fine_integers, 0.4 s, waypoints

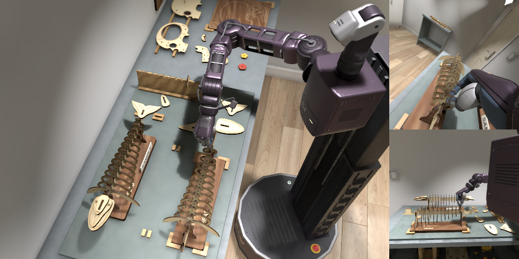R 435 -38 185, -9 15 -98, 56 82 7, 0, tips 13 32 104, 15 44 105, 5 38 53, -9 36 47, -18 35 43. Base. Camera 637 659 1289, -12 -57 -81, -98 21 0
43480,-3751,18492,-8801,-28758,-1780,0,1337,3247,10433,1504,4405,10530,539,3787,5297,-865,3582,4723,-1830,3510,4290,0,0,0

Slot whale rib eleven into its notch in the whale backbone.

43450,-3705,17922,-8805,-28761,-1773,0,1499,4232,10099,1589,3449,10153,540,3788,5287,-894,3527,4692,-1793,3470,4362,-2,15,-1
